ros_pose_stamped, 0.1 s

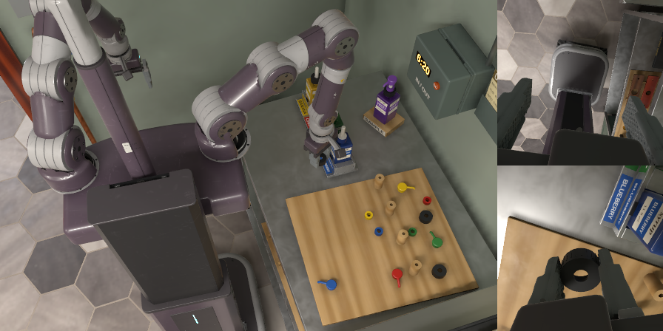R 141 -464 153, 0 0 -100, 54 -84 0, 37. L 411 47 335, 0 0 -100, 0 -100 0, 94. Base. Camera -714 -186 1511, 54 -4 -84, -19 -98 -8
right_pose: {position: {x: 0.1413, y: -0.4641, z: 0.1529}, orientation: {x: -0.960, y: -0.279, z: 0.000, w: 0.001}}
right_gripper: {position: 0.0368}
left_pose: {position: {x: 0.4113, y: 0.0470, z: 0.3354}, orientation: {x: -1.000, y: 0.000, z: 0.001, w: 0.001}}
left_gripper: {position: 0.0940}
base: {forward: 0.0000, left: 0.0000, turn_left: 0.000}

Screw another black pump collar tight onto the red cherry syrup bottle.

right_pose: {position: {x: 0.1895, y: -0.4809, z: 0.1778}, orientation: {x: -0.908, y: -0.418, z: -0.002, w: -0.002}}
right_gripper: {position: 0.0344}
left_pose: {position: {x: 0.4113, y: 0.0469, z: 0.3354}, orientation: {x: -1.000, y: 0.000, z: 0.001, w: 0.001}}
